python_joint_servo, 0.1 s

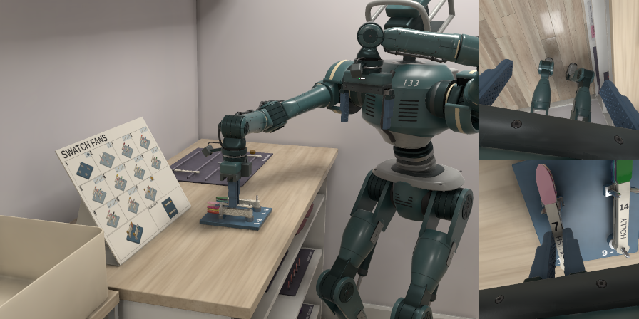R joints 75 13 -60 44 60 -97 88, 627 -169 864, 1 0 -100, -89 -46 0, 11. L joints 124 29 -101 88 -61 98 -122, 459 122 1107, 0 0 -100, 0 -100 0, 110. Torso joints 338. Base. Camera 1706 894 1399, -69 -67 -26, -70 72 0
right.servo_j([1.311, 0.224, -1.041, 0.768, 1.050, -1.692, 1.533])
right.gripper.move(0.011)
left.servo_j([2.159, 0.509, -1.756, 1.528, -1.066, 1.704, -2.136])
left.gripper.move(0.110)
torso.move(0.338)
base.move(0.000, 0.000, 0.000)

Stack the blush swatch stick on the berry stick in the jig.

right.servo_j([1.304, 0.223, -1.041, 0.765, 1.046, -1.683, 1.532])
right.gripper.move(0.000)
